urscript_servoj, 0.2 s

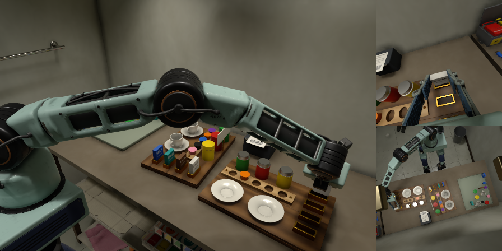R joints 54 72 1 49 -125 -43 90, 624 -546 892, 71 -2 -70, -2 -100 1, 47. Torso joints 385. Base. Camera -110 -559 1424, 71 52 -49, 58 -81 -1
servoj([0.9440, 1.2541, 0.0108, 0.8557, -2.1811, -0.7457, 1.5712])
rq_move(169)
set_torso([0.385])
set_base([0.000, 0.000, 0.0000])

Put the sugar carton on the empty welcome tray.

servoj([0.9433, 1.2540, 0.0104, 0.8563, -2.1804, -0.7446, 1.5709])
rq_move(172)
set_base([0.000, 0.000, -0.0001])
